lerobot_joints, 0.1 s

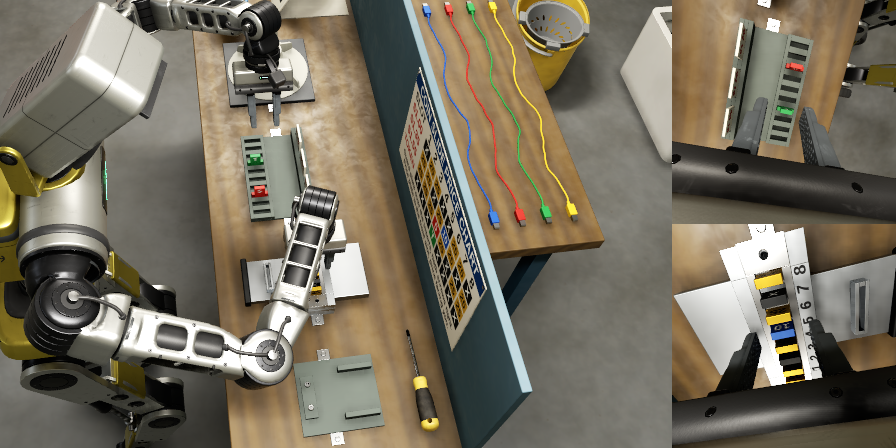R joints 65 15 -74 86 -115 96 -23, 451 -28 880, 0 0 -100, -100 2 0, 50. L joints 49 60 -36 113 -88 99 -46, 395 244 1001, -1 -33 -94, -100 2 0, 34. Torso joints 434. Base. Camera 269 -711 2166, 16 51 -85, 98 -18 8
{"right_j1.pos": 64.6, "right_j2.pos": 15.3, "right_j3.pos": -74.3, "right_j4.pos": 85.7, "right_j5.pos": -115.1, "right_j6.pos": 96.1, "right_j7.pos": -23.2, "right_grip.pos": 46, "left_j1.pos": 48.6, "left_j2.pos": 60.1, "left_j3.pos": -36.3, "left_j4.pos": 112.7, "left_j5.pos": -87.6, "left_j6.pos": 98.7, "left_j7.pos": -46.2, "left_grip.pos": 31, "t1.pos": 434.2, "forward.pos": 0.0, "left.pos": 0.0, "turn_left.pos": 0.0}

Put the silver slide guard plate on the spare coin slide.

{"right_j1.pos": 66.2, "right_j2.pos": 19.9, "right_j3.pos": -72.3, "right_j4.pos": 91.3, "right_j5.pos": -112.3, "right_j6.pos": 98.9, "right_j7.pos": -22.8, "right_grip.pos": 46, "left_j1.pos": 48.7, "left_j2.pos": 60.0, "left_j3.pos": -36.4, "left_j4.pos": 112.7, "left_j5.pos": -87.7, "left_j6.pos": 98.8, "left_j7.pos": -46.0, "left_grip.pos": 31, "t1.pos": 434.2, "forward.pos": -0.1, "left.pos": 0.0, "turn_left.pos": 0.0}
